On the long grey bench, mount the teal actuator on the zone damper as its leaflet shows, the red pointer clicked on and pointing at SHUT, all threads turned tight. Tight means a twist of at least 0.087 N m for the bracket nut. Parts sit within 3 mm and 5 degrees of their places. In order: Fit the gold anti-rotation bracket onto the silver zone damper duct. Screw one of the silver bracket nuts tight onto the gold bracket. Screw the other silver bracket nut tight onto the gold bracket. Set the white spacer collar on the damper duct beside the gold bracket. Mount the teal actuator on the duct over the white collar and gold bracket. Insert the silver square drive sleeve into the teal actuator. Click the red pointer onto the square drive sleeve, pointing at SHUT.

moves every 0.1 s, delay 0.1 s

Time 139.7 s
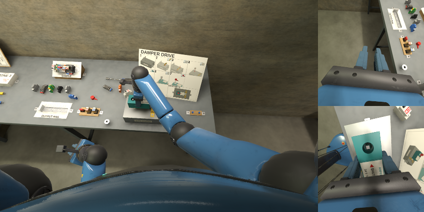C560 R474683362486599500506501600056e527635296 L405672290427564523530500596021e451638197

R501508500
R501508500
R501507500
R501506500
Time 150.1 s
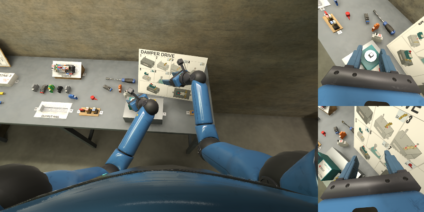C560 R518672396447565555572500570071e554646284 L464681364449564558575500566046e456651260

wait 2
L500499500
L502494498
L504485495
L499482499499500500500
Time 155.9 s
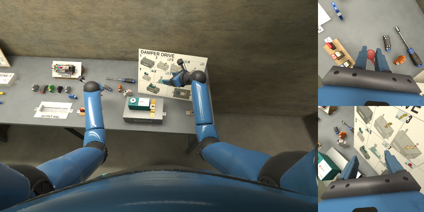C560 R517671396447565555572500570071e554646285 L405692385468581548576491565024e442647279

L540467486505497498500
L540466485505497497500
L541466485504497497500
L541466486504497496500
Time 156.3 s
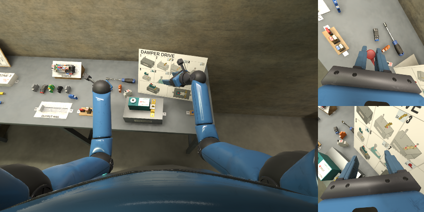C560 R518671396447565555572500570071e554646285 L423677379467578553572484567024e447650270

L542467486504497496500
L542469485503497496500
L545475484501496495500
L548482482499496494500
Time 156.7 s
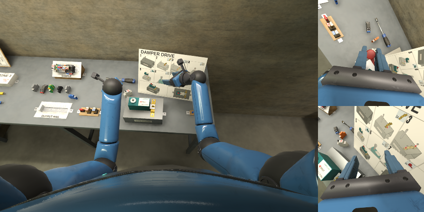C560 R518671396447565555572500570071e554646285 L441662372469577556568477569024e451651267

L549495481495495496500
L548509480490494498500
L544521480486494500500
L538528482484494503500
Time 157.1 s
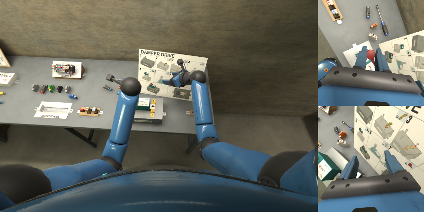C560 R518671396447565555572500570071e554646285 L462660363470582548561478576024e457650269

L527526486486495504500
L517519490489496504500
L508510495494498502500
hold
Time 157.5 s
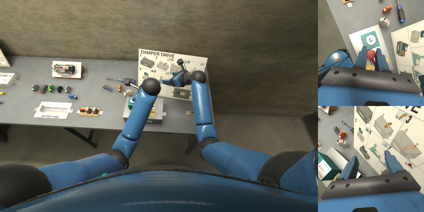C560 R517672396447565555572500570071e554646284 L474671357462588528555498583024e463647274

hold
hold
L490502506
L480503512
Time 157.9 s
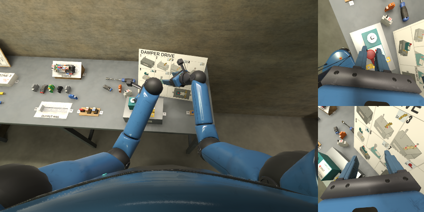C560 R518671396447565555572500570071e554646285 L475671357461588526555499583024e463647275

L476504515500499500500
L477505514
L485505509
L495505503
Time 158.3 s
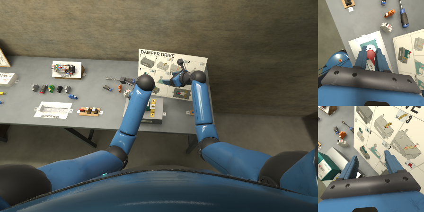C560 R518672396447565555572500570071e554646284 L466673362461589526554499584024e461647277

L500505500
L501505500
L500505500
hold
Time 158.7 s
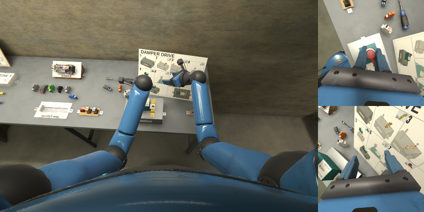C560 R517671396447565555572500570071e554646285 L464675364461588526554499584024e460647277

hold
hold
L499503499
L499507499
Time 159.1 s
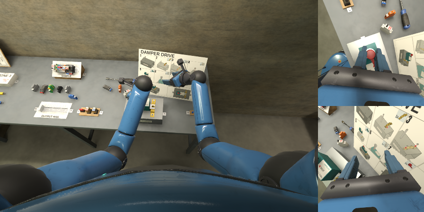C560 R518672396447565555572500570071e554646284 L464677363461589526554499584024e460647276

L499509499
L499513499
L499517500
L499520500
